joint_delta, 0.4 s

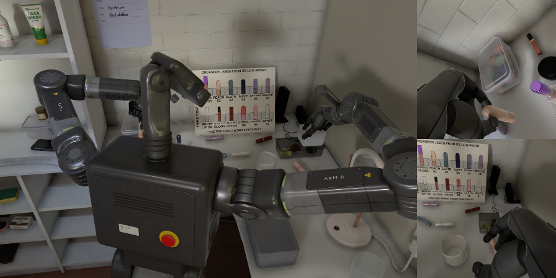R joints 33 116 -18 116 134 -44 17, 417 -348 284, 0 50 -87, 100 0 0, 20, tips 15 22 124, 15 71 125, 6 44 74, -10 40 66, -21 39 60. L joints 122 48 -109 119 67 -101 94, 478 272 172, -13 23 -97, -84 -54 -1, 6, tips 15 -31 124, 15 -61 125, 6 -44 64, -10 -41 58, -21 -41 52. Torso joints 188. Base. Camera -492 -270 862, 79 21 -58, 26 -97 -1

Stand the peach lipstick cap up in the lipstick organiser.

R503501500500502498500499t500500500i500500500m500500500r500500500l500500500 L536538548516509601357494t501492498i501508498m500499498r499499499l500500500 T498 B500500500
